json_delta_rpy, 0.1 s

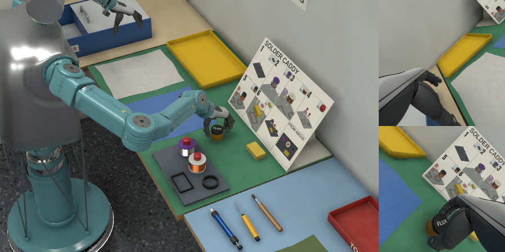R 564 -382 35, 0 1 -100, 100 0 0, 58, tips 15 10 124, 21 83 125, 4 83 126. L 479 224 150, 0 0 -100, -100 0 0, 96, tips 15 12 123, 21 -106 124, 4 -106 125. Base. Camera -249 -1717 1475, 34 66 -67, 88 -47 0

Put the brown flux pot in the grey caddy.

{"right": {"grip": 0.51, "thumb": {"thumb_x": 0.0, "thumb_y": 2.0, "thumb_z": 0.0}, "index": {"index_x": 0.0, "index_y": -2.0, "index_z": 0.0}, "middle": {"middle_x": 0.0, "middle_y": -2.0, "middle_z": 0.0}}}
